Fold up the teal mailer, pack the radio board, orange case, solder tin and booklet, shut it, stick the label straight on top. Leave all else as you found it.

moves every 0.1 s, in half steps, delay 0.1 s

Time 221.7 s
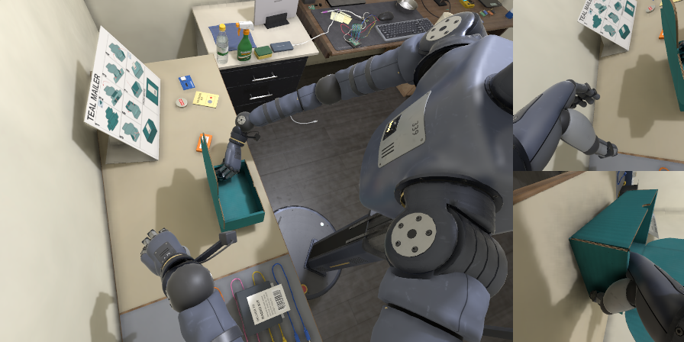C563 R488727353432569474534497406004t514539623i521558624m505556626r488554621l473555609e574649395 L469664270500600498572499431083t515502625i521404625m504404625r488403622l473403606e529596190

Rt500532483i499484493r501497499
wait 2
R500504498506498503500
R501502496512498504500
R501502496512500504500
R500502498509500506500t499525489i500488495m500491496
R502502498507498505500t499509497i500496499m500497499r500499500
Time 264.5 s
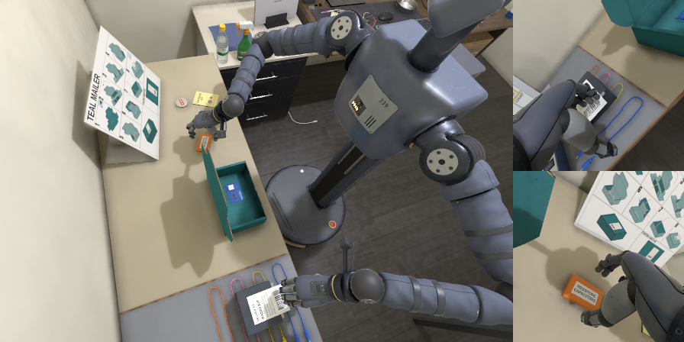C563 R471717387500600500401500513071t515503624i523590625m506589625r490540566l478539559e524666461 L554702254501600499600499506083t515502625i521404625m504404625r488403622l473403606e655634244

R498512502t500506500i500498500m500497500
R500512500t500499500i501500500m500501500
R500512500i500501500m500501500
R500514500i500501500
R498514500
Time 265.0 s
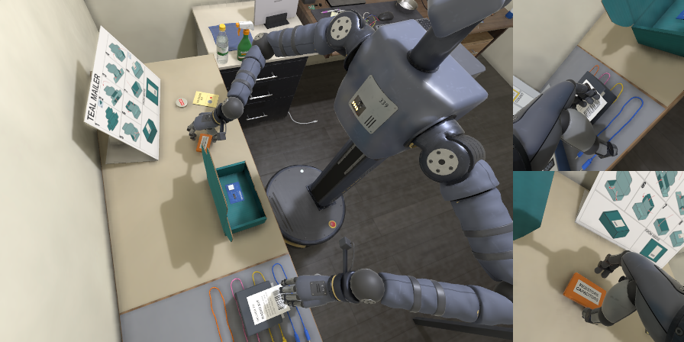C563 R471721388500600500401500513066t515507624i524588625m506588625r490540566l478539559e525668460 L554702254502600499600499506083t515502625i521404625m504404625r488403622l473403606e655634244

R498518500e498500500
R500524500
R500528500
R500530500
R500520500
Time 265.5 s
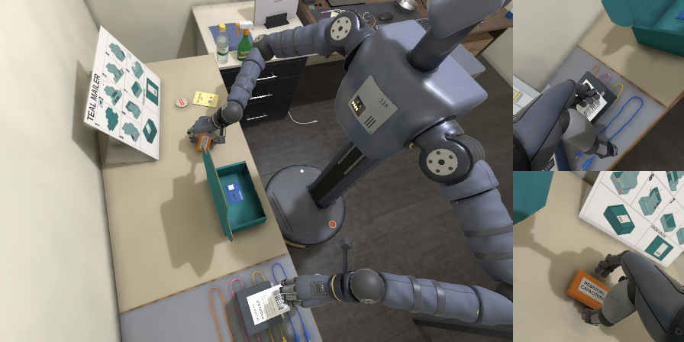C563 R471727387500600500401500513066t515507624i524588625m506588625r490540566l478539559e525669460 L554702254502600499600499506083t515502625i521404625m504404625r488403622l473403606e655634244

hold
hold
Rt500505500i500496500m500496501
Ri500495500m500495501
Rt500505500i500495500
Rt500505500i500495500m500495500
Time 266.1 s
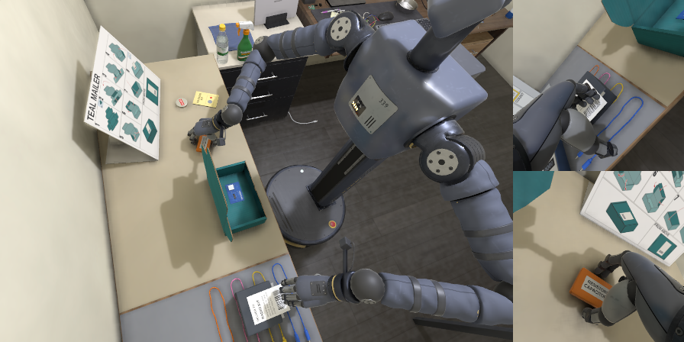C563 R471729387499600500401499513061t515510624i524585625m506587625r490540566l478539559e525670459 L554702254501600499600499506083t515502625i521404625m504404625r488403622l473403606e655634244

Ri500495500m500495500
Rt500504500i500495500m500495500
Rt500504500i500495500m500495500
Rt500504500i500495500m500495500
Rt500499500i500499500m500495500
